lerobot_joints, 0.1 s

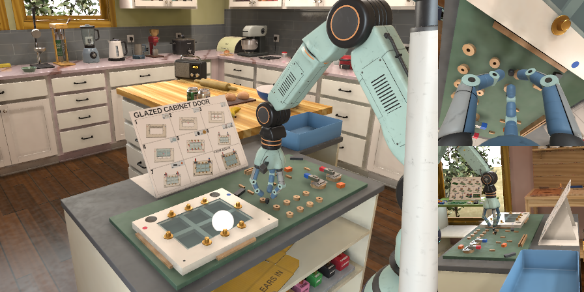R joints 4 23 112 1 37 -5, 438 -33 58, 1 0 -100, 100 -1 1, 25, tips 0 -21 146, 18 10 146, -18 10 147. Torso joints 274. Base. Camera -227 728 586, 71 -60 -35, -64 -77 0
{"j1.pos": 4.3, "j2.pos": 22.8, "j3.pos": 111.9, "j4.pos": 1.3, "j5.pos": 37.0, "j6.pos": -5.0, "grip.pos": 18, "thumb_x.pos": 0.0, "thumb_y.pos": -20.9, "thumb_z.pos": 146.4, "index_x.pos": 17.7, "index_y.pos": 10.4, "index_z.pos": 146.3, "middle_x.pos": -17.8, "middle_y.pos": 10.5, "middle_z.pos": 146.6, "t1.pos": 274.0, "forward.pos": 0.0, "left.pos": 0.0, "turn_left.pos": 0.0}

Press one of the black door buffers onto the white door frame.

{"j1.pos": 4.2, "j2.pos": 23.2, "j3.pos": 112.0, "j4.pos": 1.1, "j5.pos": 36.6, "j6.pos": -4.7, "grip.pos": 18, "thumb_x.pos": 0.0, "thumb_y.pos": -20.6, "thumb_z.pos": 146.5, "index_x.pos": 17.8, "index_y.pos": 10.6, "index_z.pos": 146.2, "middle_x.pos": -17.3, "middle_y.pos": 10.2, "middle_z.pos": 146.6, "t1.pos": 274.0, "forward.pos": 0.0, "left.pos": 0.0, "turn_left.pos": 0.0}
